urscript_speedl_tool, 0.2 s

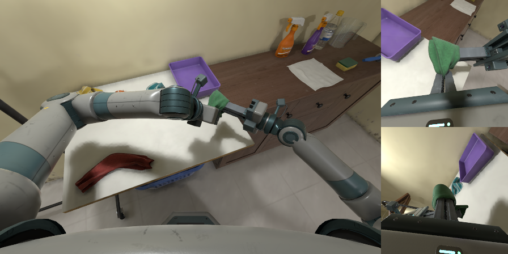R 94 460 413, -83 10 55, 17 98 8, 4. L 92 507 382, 50 77 41, 82 -25 -52, 5. Base. Head 0 56. Camera 1444, 0 83 56, 100 0 0

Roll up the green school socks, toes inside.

speedl(in_tool([0.000, 0.000, 0.000, 0.00, 0.02, 0.66]), a=5) # right
rq_move(254) # right
speedl(in_tool([0.003, 0.005, -0.007, 0.03, -0.14, -0.02]), a=5) # left
rq_move(255) # left
set_base([0.000, 0.000, 0.00])
set_head([0.00, 0.00])
